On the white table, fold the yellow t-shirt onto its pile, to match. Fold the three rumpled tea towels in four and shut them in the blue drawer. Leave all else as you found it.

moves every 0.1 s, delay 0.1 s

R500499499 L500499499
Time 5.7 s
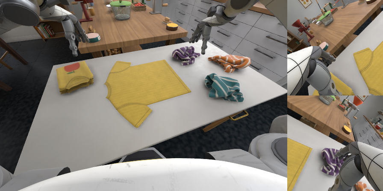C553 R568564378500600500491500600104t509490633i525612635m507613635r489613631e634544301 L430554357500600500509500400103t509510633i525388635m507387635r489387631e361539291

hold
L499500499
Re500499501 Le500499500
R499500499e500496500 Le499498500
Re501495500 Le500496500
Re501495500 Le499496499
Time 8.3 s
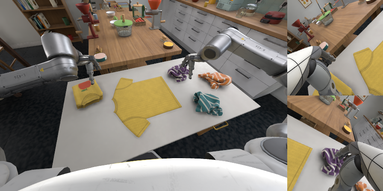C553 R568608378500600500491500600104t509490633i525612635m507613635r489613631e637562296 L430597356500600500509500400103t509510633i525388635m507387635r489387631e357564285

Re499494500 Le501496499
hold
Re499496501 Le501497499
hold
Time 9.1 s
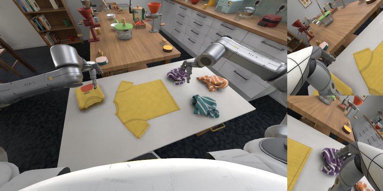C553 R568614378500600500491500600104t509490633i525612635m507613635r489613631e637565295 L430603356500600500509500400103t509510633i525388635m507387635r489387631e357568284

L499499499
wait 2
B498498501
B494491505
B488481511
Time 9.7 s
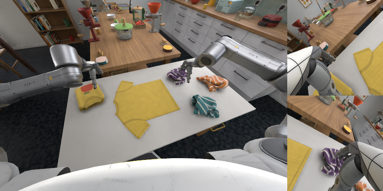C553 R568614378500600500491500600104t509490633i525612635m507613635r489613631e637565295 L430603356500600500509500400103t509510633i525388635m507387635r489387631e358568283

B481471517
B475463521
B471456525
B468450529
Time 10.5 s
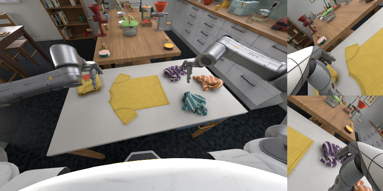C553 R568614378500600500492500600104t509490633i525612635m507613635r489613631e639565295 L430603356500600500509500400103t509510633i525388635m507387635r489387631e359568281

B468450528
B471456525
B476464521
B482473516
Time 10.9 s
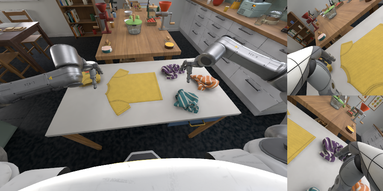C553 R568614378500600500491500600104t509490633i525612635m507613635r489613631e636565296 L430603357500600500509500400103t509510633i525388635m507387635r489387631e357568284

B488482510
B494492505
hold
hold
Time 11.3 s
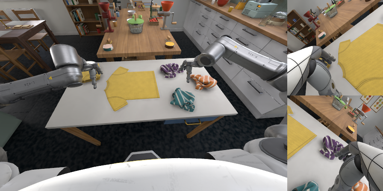C553 R568614378500600500491500600104t509490633i525612635m507613635r489613631e635565296 L429603357500600500509500400103t509510633i525388635m507387635r489387631e356568284

hold
hold
R495499496t500501500i500499500m500499500r500499500 L503502496t500499500i500501500m500501500r500501500
R487499495t501504501i500495501m500495500r500495500 L505506494t501495501i500505501m500505500r500505500
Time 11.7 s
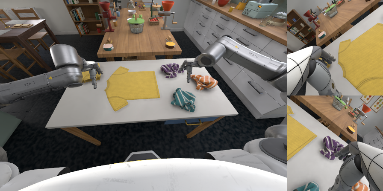C553 R568614378500600500492500600104t509490633i525612635m507613635r489613631e637565295 L430603356500600500509500400103t509510633i525388635m507387635r489387631e357568284

R480500494t501508501i500492501m500492500r500492500 L507510492t501492501i500508501m500508500r500508500
R476501493t502510500i500491500m500490500r500490500 L509513491t502490500i500510500m500510500r500510500
R475503492t502510500i500490500m500489500r500490500 L511514490t502490500i500510500m500511500r500511500
R477504492t502509500i500491500m500489500r500489500 L511514490t502491500i500509500m500511500r500511500
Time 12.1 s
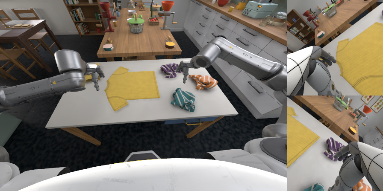C553 R561614376500600500491500600090t510498634i525603636m506605635r489605631e634567299 L433607354500600500509500400089t510502634i525397636m506395635r489395631e358572284

R477504492t502509500i500490500m500489500r500489500 L510514490t502491500i500510500m500511500r500511500
R478505493t502510500i500490500m500489500r500489500 L510515490t502490500i500510500m500511500r500511500
R479507493t502511500i500490499m500489500r500489500 L510514491t502489500i500510500m500511500r500511500
R479508493t502510500i500490500m500489500r500489500 L509514491t502490500i500510500m500511500r500511500
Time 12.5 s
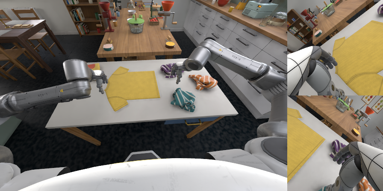C553 R550617373500600500492500600061t512511634i525589636m506589635r489589631e628571305 L438615350500600500509500400061t512488634i525411636m506411635r489411631e361579285

R480508493t502510500i500490500m500490500r500490500 L509514491t502490500i500510500m500510500r500510500
R481508493t501508500i500495500m500495500r500495500 L509515491t501492500i500506499m500505500r500505500
R483509494t500502500i500495500m500496500r500496500 L509515491500501500500t500498500i500505500m500504500r500503500
R484509494t500502500 L508515491t500498500
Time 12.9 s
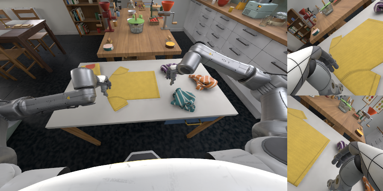C553 R542621371500600500492500600041t514522634i525579636m506578635r489579631e624574308 L442620347500600500509500400040t514478634i525421636m506422635r489421631e363583285

R484510494t500503500i500497500r500499500 L509515491t500494499i500505499m500503499
R485510494t501514497i499492498m500496499 L509515492t500500501i500501500m500501500
R486511495t500501500i500500499m500501500 L508515492t500500501i500499500m500499500
R487512495i500502500m500501500e489515504 L507515492t500502500e505510499
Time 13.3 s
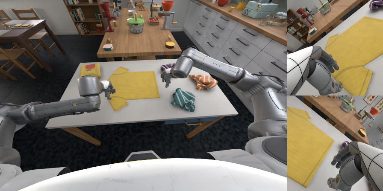C553 R535626368500600500492500600027t515530633i524573635m506575635r489577631e619580312 L446628343500600500508500400034t514475634i525425635m506424635r489422631e366591285

R488514495 L507515492m500499500e504510499
R488516495 L507515492e505512498
R489518496 L507516493e506512498
R490519496 L507516493
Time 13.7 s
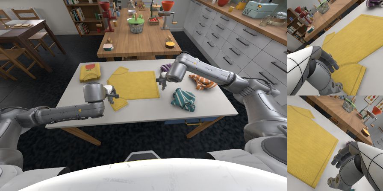C553 R530632367500600500491500600035t514525634i525576635m506577635r489577631e615586313 L449635340500600500508500400036t514476634i525423636m506423635r489422631e368595284

R492519496 L506514493
R493517496 L505512494
R495513497 L504510496
R497509498 L503507497
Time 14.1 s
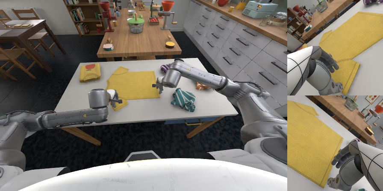C553 R527640366500600500492500600036t514525634i525576635m506577635r489577631e613589313 L451640338500600500508500400036t514476634i525423636m506423635r489422631e370599283

R498505499 L502504497
hold
L500499499
hold
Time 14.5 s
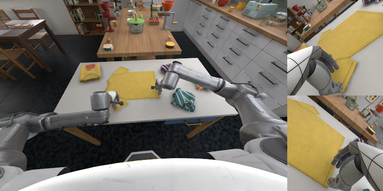C553 R526643366500600500491500600036t514525634i525576635m506577635r489577631e612591312 L452642337500600500508500400036t514476634i525423636m506423635r489422631e370601282

hold
hold
R500499498
R500498498 L500498498
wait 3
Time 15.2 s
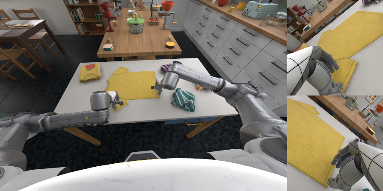C553 R526642365500600500492500600036t514525634i525576635m506577635r489577631e612591313 L452642337500600500508500400036t514476634i525423636m506423635r489422631e370601282

R500503500 L500503500
R500506500 L499507501
R500510501 L499510503
R501512502 L499512504
R501513502501501500500 L498513503
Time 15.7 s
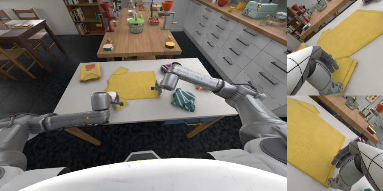C553 R526645366500600500491500600036t514525634i525576635m506577635r489577631e611592312 L451645338500600500508500400036t514476634i525423636m506423635r489422631e370602281

R500511501 L498512502501500499500
R500508500 L498509502
R500505500 L499505501e501500500
R500503500 L500502500e501498502
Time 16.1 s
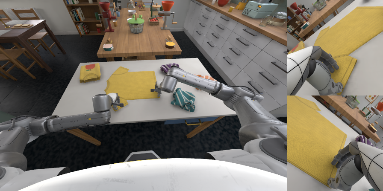C553 R526650367500600500492500600036t514525634i525576635m506577635r489577631e611594311 L451651340500600500508500400036t514476634i525423636m506423635r489422631e371604279

hold
hold
hold
L500500499
R500501499
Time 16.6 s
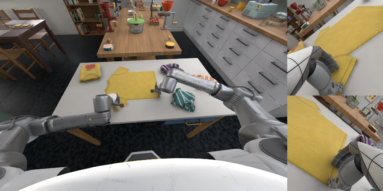C553 R526651367500600500492500600036t514525634i525576635m506577635r489577631e611595311 L451651340500600500508500400036t514476634i525423636m506423635r489422631e370603279

R500502499 L500501499
R500503499
R500503499
R500503499 L500500500
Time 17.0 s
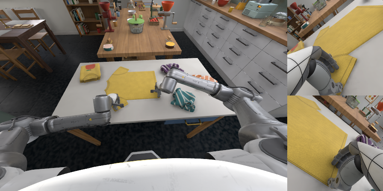C553 R526652367500600501492499600035t514525634i524576635m506576635r489577631e611595311 L451652340500600500508500400036t514476634i525423636m506423635r489422631e370604279

L500501500
Ri501501501m500501501
L500501499
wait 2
Lt500499501
Rt500501500
hold
Ri500502500 Lm500500501
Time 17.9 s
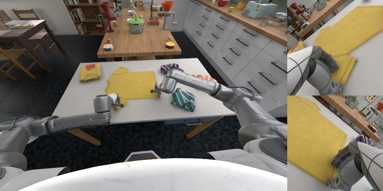C553 R526652368500600501492499600035t514525634i525576636m506576635r489577631e611595311 L451652340500600500508500400036t514475635i525423635m506423635r489422631e370604279

Rt500503500i500499500m500498500r500497500 Lt500498500i500503500m500503501r500503500
Rt501511498i500493498r500494500 Lt501489498i500506499m500502500r500506500
R500502499t502522494i499487497m500494498r500494500 Lt502479495i499511498m500505498r500506500
Rt503528491i498483496m500492498r500495500 Lt502480495i499510498m500505498r500505500
Rt502527489i498484495m500491497r500496500 Lt502480493i499511497m500507498r500503500
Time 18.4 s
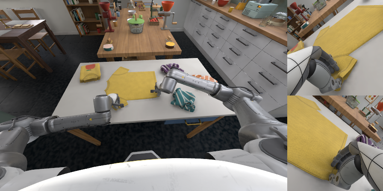C553 R526652367500600501492499600014t517539631i524567633m506572634r489572631e611595311 L451652340500600500508500400016t517461632i524431634m506427634r489428631e371604279

R500501498t500516494m500493499r500496500 Lt500489496r500503500
R500502498t499508498i500492498m500496500r500495500 L500500499t499498500i500503500m500503500r500504500
Rt498501501i500495499m500499501r500496500 Lt498504502i500500501m500500501
Rt498497502i500496500m500500501r500496500 L500501499t498506503i500499501r500503500
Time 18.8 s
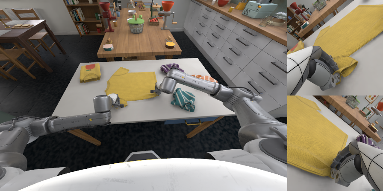C553 R526652367500600501492499600000t519548629i524563633m506565633r489566631e610595311 L451652340500600500508500400002t518453630i524436634m506432634r489433631e371604279

R500503499t498495502i500498500m500500501r500497500 Lt498506503m500500501r500503500
Rt498493503i500499501r500497500 Lt498506502i501498501
Rt498493503i500501501m500501502 Lr500502500
R501503498t498494502 Lt499504501
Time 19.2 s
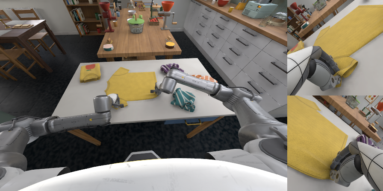C553 R526652368500600501492499600004t517542632i524562634m506564634r489562631e610595311 L451652340500600501508501400009t517459633i524436634m506432634r489436631e371604279

R501503498t498494502i501504501m500503501r500503500 Lt499505501i500497501m500499501r500498500
Rt498492502i501506501m500504501r500507500 Lt499507501i500496501r500495500
R501502499t498492502i501507501m500504501r500507500 Lt499507501r500494500
Rt498491502m500504502 Lt499507501i501496501m500498501
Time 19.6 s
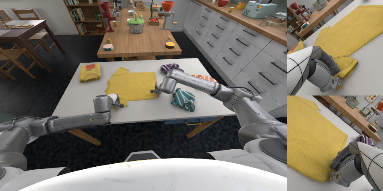C553 R526652368500600501492499600012t517538633i525566634m506567634r489568631e611595311 L451652340500600501508501400015t516464633i524434635m506432635r489432631e371604279

R500503499t498491501i500505501m500504501 Li501496501
Rt499498501i500502501m500502501r500498500 Lt500502501i500498501m500499501r500503500
Rt500506499i500498500m500499500r500495500 L500501499t501489498i499505499m500502500r500506500
R501503499t502517495i499492498m500496499 Lt502476492i498512496m500506498
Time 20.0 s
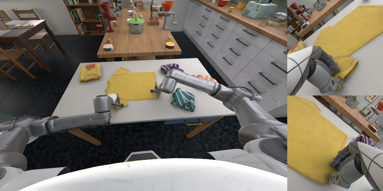C553 R526652368500600501492499600016t516536634i525568635m506568635r489567631e610595312 L451652340500600501508501400016t516465634i524434635m506432635r489433631e370604279

Rt503527489i498486495m500493497 L500501500t504468486i498517493m500510496r500504500
R500502499t503529486i498484494m500491497r500498500 Lt503474487i498515494m500509496r500503500
R500501498t502522489i499486495 L500500499t502477488
Rt501516492i499487495 Lt502477488i498516494m500505499r500502500
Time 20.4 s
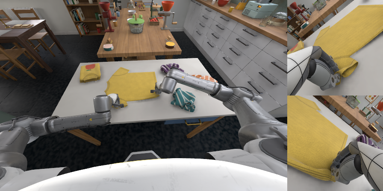C553 R526652367500600501492499600000t520556627i524561633m506559632r489563631e610595311 L451652340500600500508500400000t518453630i523438634m507439632r489438631e371604279

R501502499t500513494m500497500r500498500 L500501499t502478489i499516494r500502500
R500503499t499509496i498488496m500498500r500497500 Lt501481492i499514495r500502500
Rt499503500i498492498m500500501 Lt501486494i499512496m499503499r500502500
Rt498499502i499494499m500502501r500498500 Lt500492498i499508498m499502500r500502500
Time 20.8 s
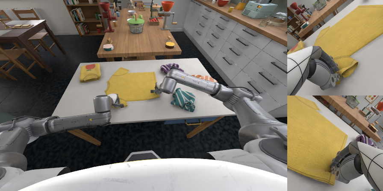C553 R526652368500600501492499600000t520554629i525562634m506558633r489560631e611595311 L451652340500600501508501400000t518452631i524438634m506440633r489440631e371604279

Rt498496502i499496499r500498500 L500502500t499496499i499506498m500501500
Rt499501500i499494498m500500501r500498500 Lt500489496i499510497m500503499
R500503499t499501500 Lt501486494i499512496m500504499r500501500
Rt500511495i498490496m500497499 Lt502476488i498517493m500507497
Rt502521489i497483493m500494497 Lt503473486i497518492m500507497
R500502499t502523487i497482492 Lt503472485i496519491m500508496r500501500
Rt502521488 L501501499t503472485
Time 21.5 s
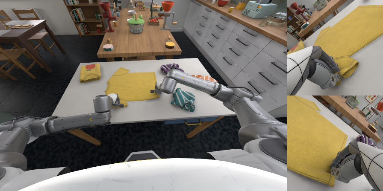C553 R526652367500600501492499600000t520555629i524562635m506556633r489558631e611595311 L451652340501600501508501400000t518453631i525439635m506441634r489442631e371604279

Rt502520488m499496498r500499500 Lt503472485
R500500500500500500500t498488506i501499501m500502503r500497500 L500500500500500500500t503473485i500521491
Rt498490506i501497501m500501504r500495500 Lt503473485
Rt498492505i501496500m501500503r500495500 Lt503473485r500501500
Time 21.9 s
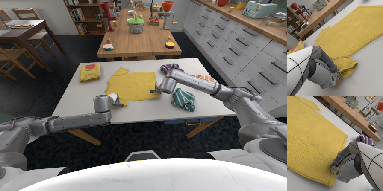C553 R526652367500600501492499600000t519553631i524562636m506555633r489556632e611595311 L451652340501600501508501400000t519451631i529441634m507440634r489443631e371604279

Rt500499502i500494500m500497501r500496500 Lt503474486i490515494m499510496r500502500
R500501498t500503501i500494500m500496501 Lt503474486
Ri500493499m500496500 Lt503474486i492516493
Rt501505499i499493498m500498499 Lt503474486i495522490
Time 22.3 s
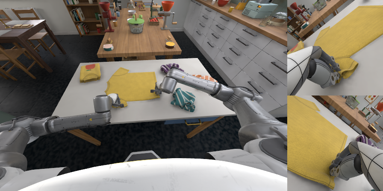C553 R526651367500600501492499600000t518547635i526558637m506553636r489552632e611595311 L451652340501600501508501400000t519449631i525438636m506442634r489445632e371604279

Rt502520492i497486495m500494496 Lt503474486m500508496r500501500
Rt504534484i495480491m499490495 Lt503475486
Rt505540478i493476488m499488493 Lt503475486r500501500
Rt505538479i494475488m499489494 Lt503475486
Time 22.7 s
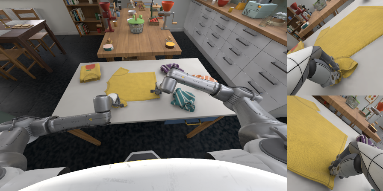C553 R525652367500600501492499600000t518550635i525557637m506550635r489552632e611595311 L451652340501600501508501400000t519448630i527438636m506447631r489446632e371604279

Rt505537480 Lt503475486
Rt504534481m500498499 Lt503475486
Rt504534481 Lt503475486
Rt504534481e500492505 Lt503475486
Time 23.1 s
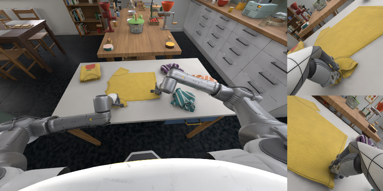C553 R525651367500600501492499600000t519554634i526559637m505542630r489552632e611595311 L451652340501600501508501400000t519447631i527438636m506447632r489446632e371604279

Rt504534481e500476514 Lt503475486
Rt504533481e499463521 Lt503475485i494524489
Rt504534481e496457523 Lt503475485r500501500
Rt504534481e493459521 Lt503475485
